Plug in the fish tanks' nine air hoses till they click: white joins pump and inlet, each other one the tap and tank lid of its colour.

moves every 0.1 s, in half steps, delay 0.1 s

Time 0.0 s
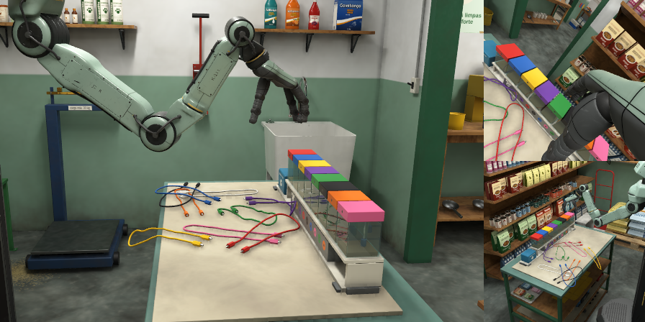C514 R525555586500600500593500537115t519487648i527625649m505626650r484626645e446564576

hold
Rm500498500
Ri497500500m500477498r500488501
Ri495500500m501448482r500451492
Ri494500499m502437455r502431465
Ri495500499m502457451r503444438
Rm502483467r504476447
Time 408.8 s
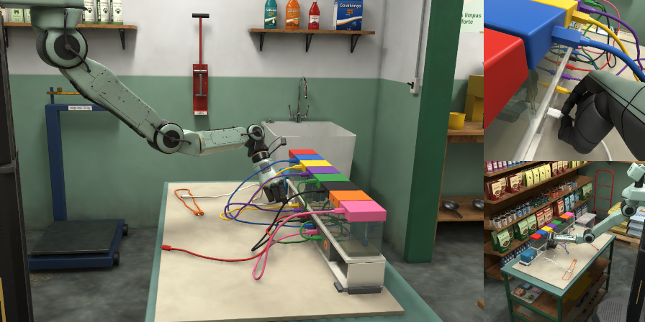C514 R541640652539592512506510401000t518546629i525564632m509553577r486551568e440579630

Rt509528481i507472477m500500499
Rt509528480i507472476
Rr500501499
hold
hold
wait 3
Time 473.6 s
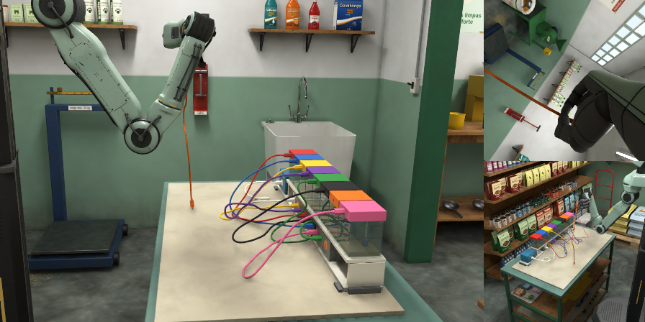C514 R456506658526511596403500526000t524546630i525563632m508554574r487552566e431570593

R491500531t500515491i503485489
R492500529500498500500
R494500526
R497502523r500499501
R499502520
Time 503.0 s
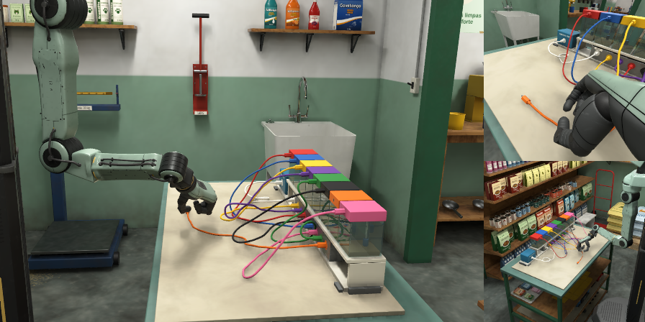C514 R463638618473587541584501554004t522539628i524573630m508552589r487548580e371585591

R495516532
R499508514
hold
hold
R491502524
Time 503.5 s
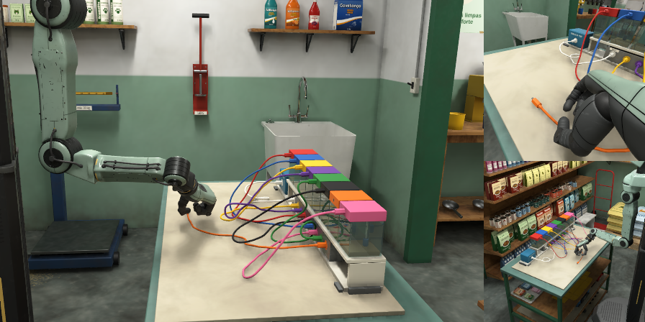C514 R462642627471587540581500558004t522539628i524573630m508552589r487548580e371585590

R482504547
R482510555
R482518552503500500500
R486524540
R492528527
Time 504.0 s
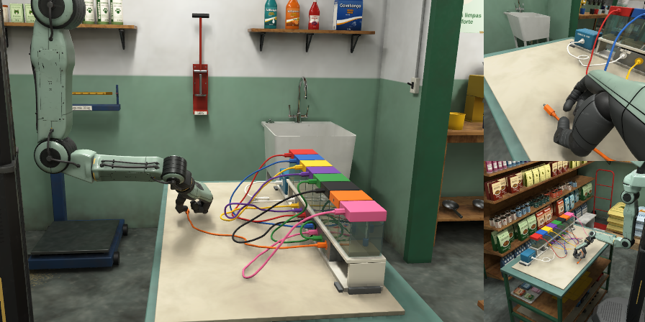C514 R458644638471587541581500558004t522539628i524573630m508552589r487548580e367585589

R496530512
R499526502500500500500
R500514500
hold
R499508502t499500501
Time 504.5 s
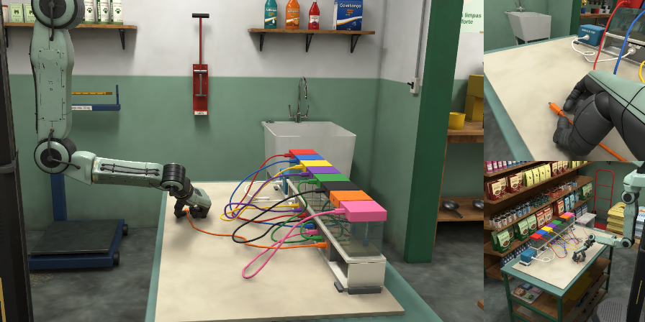C514 R457650641471586541581500558004t523539628i524573630m508552589r487548580e368585589

hold
hold
Rt499503499i500497499m500500498r500500498
Rt500506498i501494497m500500496r500500496
Ri501493497
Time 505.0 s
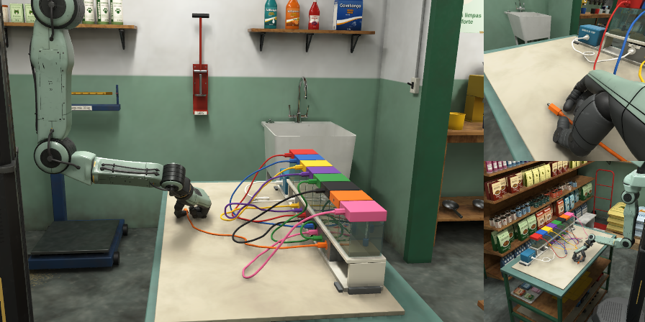C514 R457650641471586541581500558004t523539628i524573630m508552589r487548579e368585589

Ri500496499m500500496r500500496
Rt498496503i499506503m500500503r500500503
Ri499508503m500500503
Rt498494504i499507503r500500504
Rt497494503i499505502m500500502r500500504
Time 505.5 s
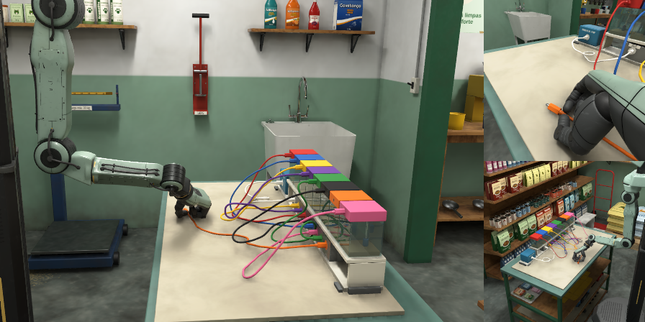C514 R457650641471587541581500558000t524543627i525571629m508552587r487548578e368585589

Rt497493503i499504502
Rt497493503
Rt497493503
Rt497493503i499503502r500500499
Rt497493504r500500498
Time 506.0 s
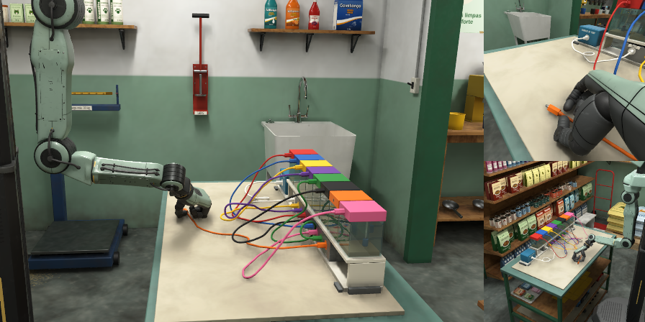C514 R457650641471587541581500558003t523541628i524574630m508552589r487548582e368585589

hold
Rt497493504
R496508499
R496506499t496493503
Rt496493503
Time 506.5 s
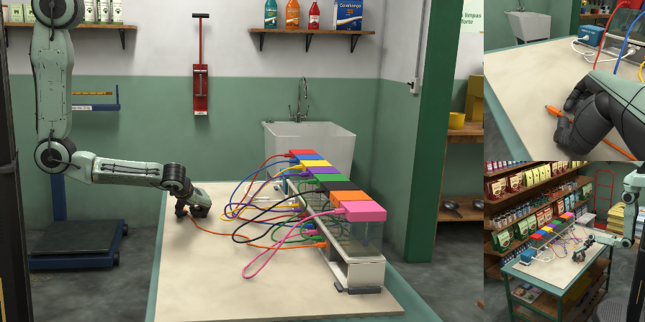C514 R457650641471587541581500558004t523540629i524574631m508552589r487548580e368585589

Ri499501501
hold
hold
Ri500500501
hold
Ri500499500
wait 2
Ri500499499
Rt497495502
R496504499
R496498499
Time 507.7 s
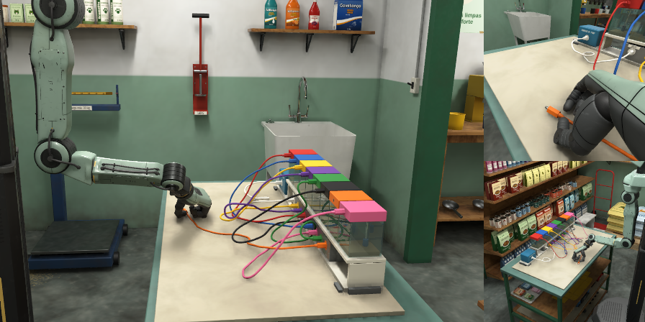C514 R457650641471586541581500558005t522539629i524574631m508552589r487548580e368585589

R500484497
R508466493t499497502
R513454493t502503499
R513454493t503505498
R512466494
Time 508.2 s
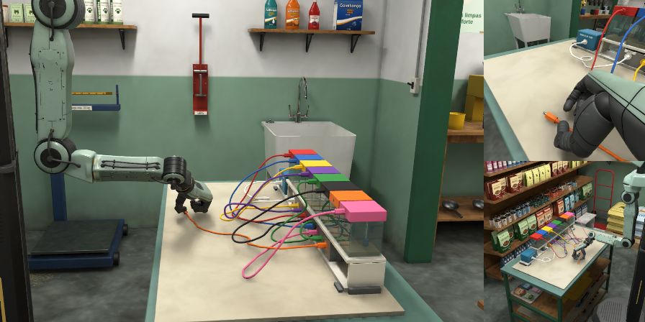C514 R458643640471586541581500558009t520535631i524574631m508552589r487548580e368585589

hold
hold
R500500500
hold
hold
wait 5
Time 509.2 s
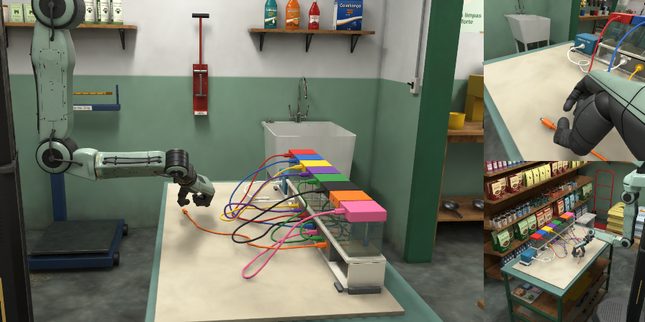C514 R460639640471586541581500558005t522539629i524574631m508552589r487548580e369585589

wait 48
R490504502t500498500i500502500
R482512506500498500500t500497500i500503500
R479524507
R481532505500498500500
R489536504
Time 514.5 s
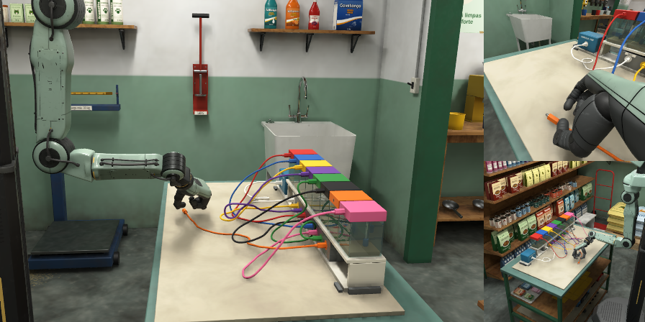C514 R456643641470586541581500559009t522536629i524576631m508552589r487548580e367585589

R497536500
R501532498
R500524500
R500514500
hold
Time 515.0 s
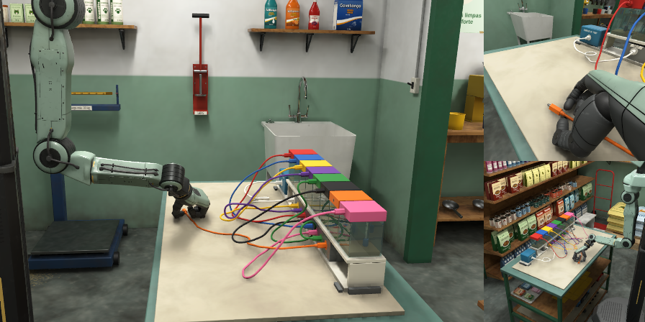C514 R455650641470586541580500560009t523536628i524576631m508552589r487548580e367585589

Ri499501500
hold
Rt498499501
hold
Rt497499501
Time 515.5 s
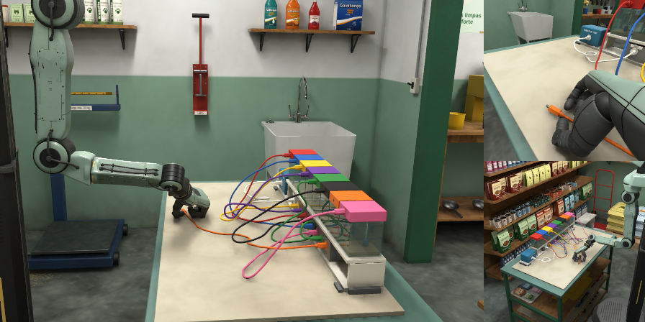C514 R456650641470587540580500560009t523536628i524576630m508552589r487548580e367585589

hold
hold
Ri499501501
hold
Rt496499502
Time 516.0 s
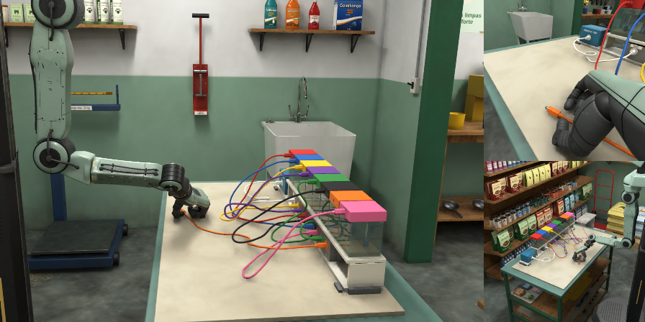C514 R456650641470587540580500559009t523536628i523577630m508552589r487548580e367585589

R497508500500500500500
Ri499502501
hold
Rt496498502i499501501
hold
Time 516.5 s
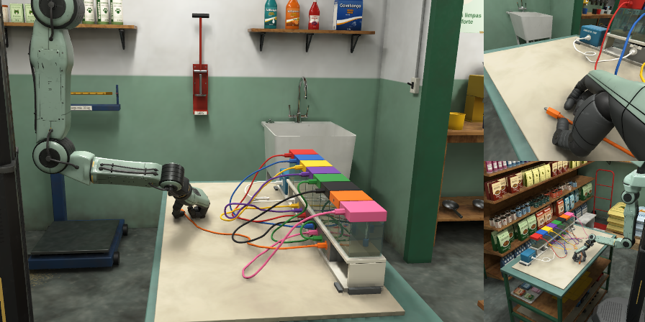C514 R456650641471587540581500559009t523537628i523577630m508552589r487548580e367585589

hold
Rt495498502
Rt495497502
hold
Rt497499501i500499500
R497508500t499503500i501495500
R497506500
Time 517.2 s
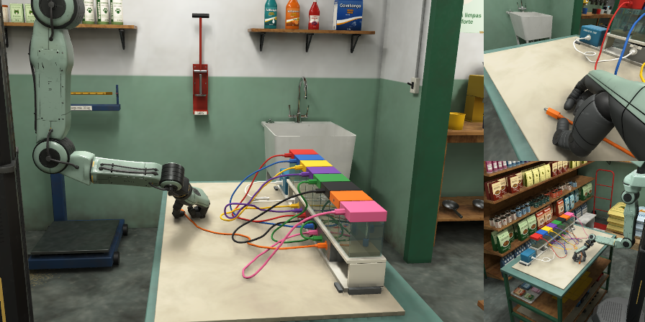C514 R456650641471587540581500559009t523537628i523577631m508552589r487548580e367585589

Rt500503500i501495500
Ri500495500
R499504502i500495500
Rt499503500i500495500
Rt499504500i501495500
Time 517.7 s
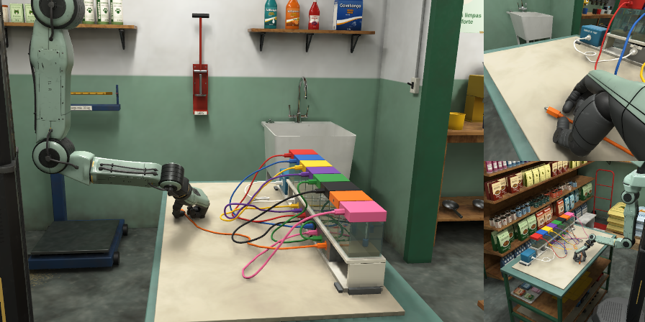C514 R455650641470587540580500559003t523539628i524569631m508552589r487548580e367585589

Rt499504500i501495500
Rt499504500i500495499
Rt499504500i500495499
Rt499505500i500499500
hold
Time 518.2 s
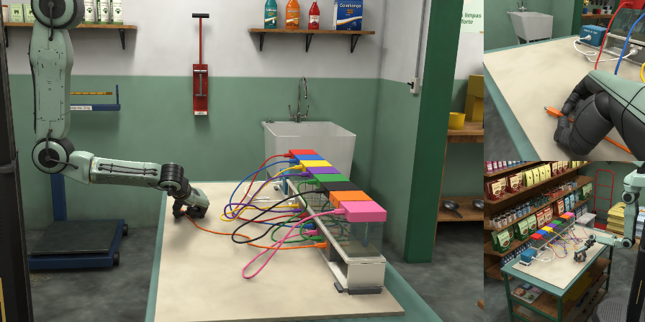C514 R455650640470587540580500559000t523541629i525563631m508552589r487548580e367585589

Ri500501500
Rt499505500
hold
Rt499505500
Rt499505500i500499499
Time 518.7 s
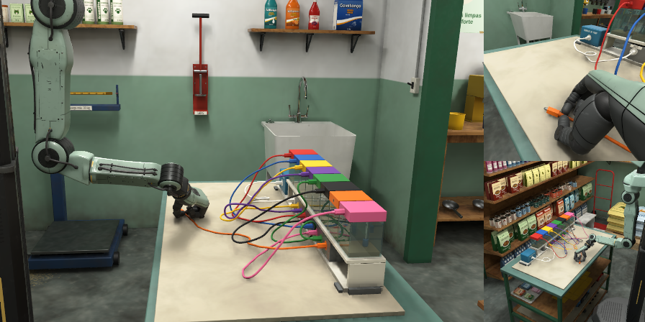C514 R455650640470587540580500559000t523543629i525565632m508552589r487548580e366585589

hold
R502506504t499505499
hold
hold
R502504504
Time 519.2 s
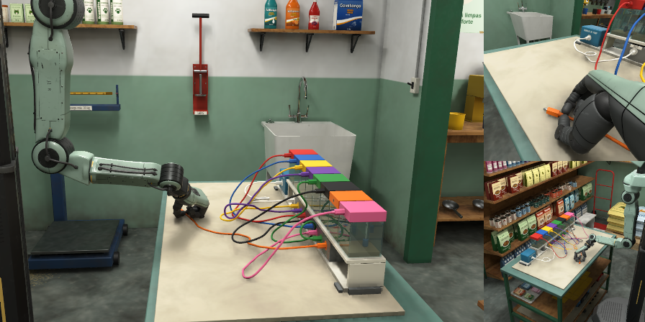C514 R455650640470587540580500559000t523544629i525565631m508552589r487548580e366585589

R502502504
R500500503
R502496501t500504498i501495498
R504488498i501495497m500500498r500500498
R505478497r500500497
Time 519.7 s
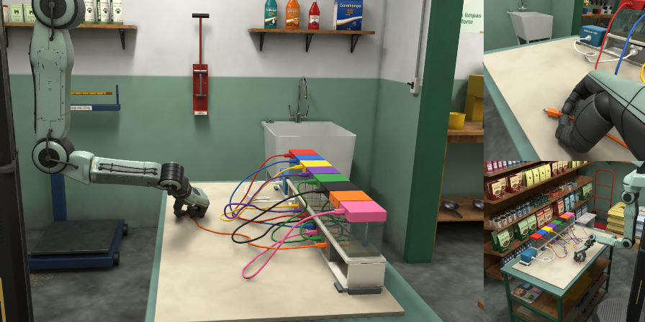C514 R455649641470587540580500559000t522545629i525565631m508552589r487548580e366585589

R507472495t500504498m500500497
R504480495i501495498r500501498
R501492498m500500498r500501498
hold
Rm500500499
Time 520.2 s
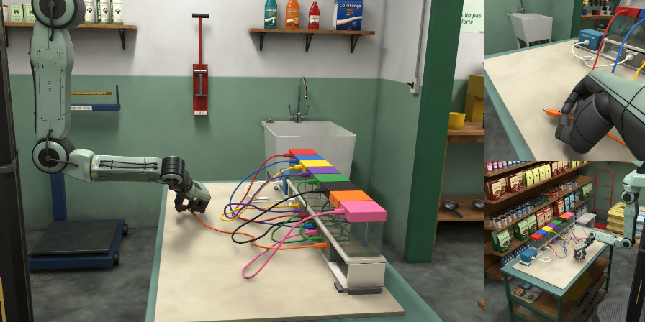C514 R456644640470587540580500559000t522545629i525565631m508552585r487549576e366585589

R500502500
R500514500
R501528498
R501528498
R500520500
R499512502
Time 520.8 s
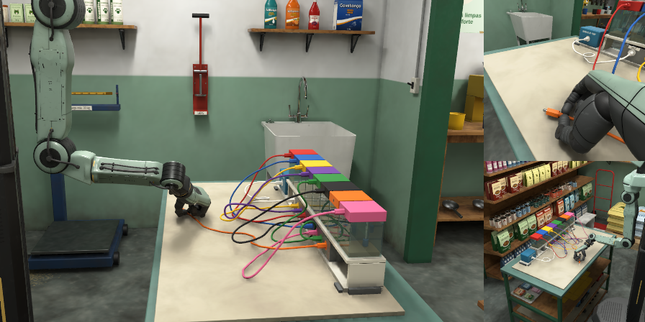C514 R456649640470587540580500559000t522545629i525565631m508552585r487549575e367585589

R500508500
Rt500505498
R499508502
hold
hold
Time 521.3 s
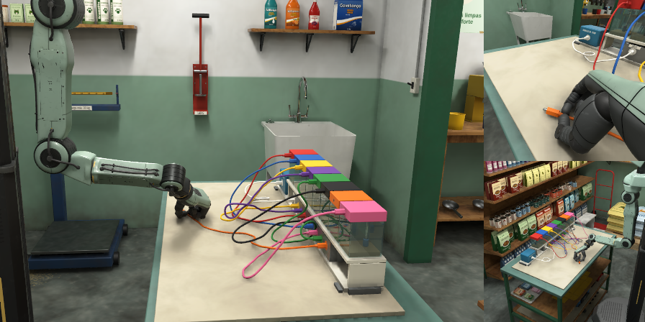C514 R456650640471587540580500559000t523545629i525564631m508552585r487549575e368585589

Rt500504499i501496498m500500501r500500501
Rt499501499i500501498m500500502r500499502
Rt499497500i499506499m500500503r500499503
Rt499495501i499508500m500500503r500499503
Ri499507500r500500502
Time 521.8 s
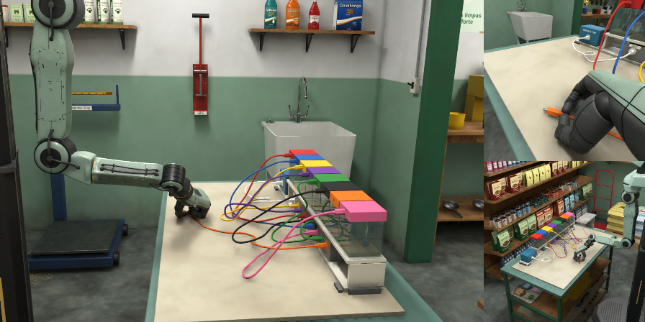C514 R456650640470587540580500559000t523545627i525567630m508552587r487548578e368585589

Rt499494502i499506501
Rt498494502i499504501m500500501
Rt498494502
Rt498494502
Rt498494503i499502502
